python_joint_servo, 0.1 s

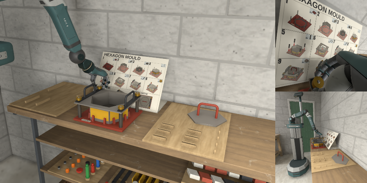R joints -68 62 97 -21 24, 261 584 118, -18 20 -96, 65 76 4, 24, tips 11 26 123, 24 63 125, 3 67 125. Torso joints 868. Base. Camera 987 -431 553, -41 84 -35, 89 45 3
arm.servo_j([-1.194, 1.085, 1.689, -0.362, 0.421])
arm.gripper.move(0.024)
arm.move_thumb(0.011, 0.026, 0.123)
arm.move_index(0.024, 0.063, 0.125)
arm.move_middle(0.003, 0.067, 0.125)
torso.move(0.868)
base.move(0.000, 0.000, 0.000)

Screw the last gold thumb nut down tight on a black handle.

arm.servo_j([-1.205, 1.079, 1.667, -0.311, 0.213])
arm.gripper.move(0.034)
arm.move_thumb(0.014, 0.021, 0.124)
arm.move_index(0.023, 0.072, 0.125)
arm.move_middle(0.003, 0.071, 0.125)
